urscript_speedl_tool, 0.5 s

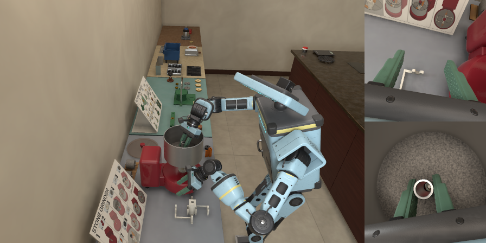R 25 928 1154, -38 86 -34, -65 2 76, 24. L 10 1015 934, -72 70 1, 1 0 100, 63. Base. Camera 1197, 1 56 83, 100 -2 0

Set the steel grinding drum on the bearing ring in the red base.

speedl(in_tool([-0.037, 0.003, 0.063, 0.00, 0.00, 0.00]), a=5) # right
rq_move(236) # right
speedl(in_tool([0.000, 0.000, 0.000, 0.00, 0.00, 0.00]), a=5) # left
rq_move(110) # left
set_base([0.000, 0.000, 0.000])
